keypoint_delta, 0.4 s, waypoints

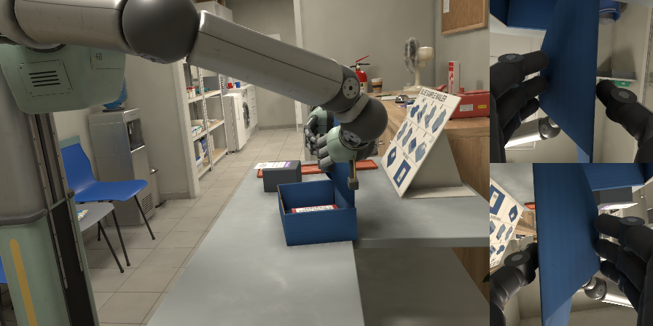R 195 213 892, 3 47 88, -100 -3 5, 42, tips 0 -32 145, 23 28 146, 0 28 146, -23 33 146. L 199 215 1052, -5 48 -88, 100 2 -4, 41, tips 0 30 145, 23 -28 146, 0 -28 147, -23 -36 146. Base. Camera 393, -2 22 97, 99 10 0

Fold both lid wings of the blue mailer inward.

R494500476496500500505500500t500504500i500499500m500498500r500496500 L496500524496500501505500501t500498500i500500500m500501500r500507500 B500500500
